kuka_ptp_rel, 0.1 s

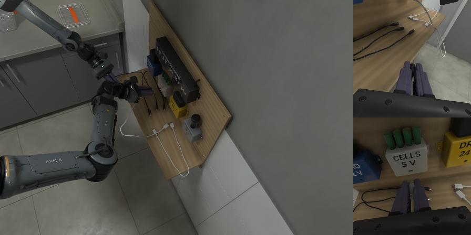R joints 54 5 -99 72 22 -67 -102, 620 73 134, 88 0 -47, 0 -100 0, 12. L joints 56 56 -108 81 7 29 -124, 509 223 56, 37 -80 -47, -91 -42 0, 11. Torso joints 585. Base. Camera 341 -545 1055, 31 41 -86, 89 -45 10

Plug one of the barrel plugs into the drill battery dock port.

R: GRIP(0.0)
L: GRIP(0.0)
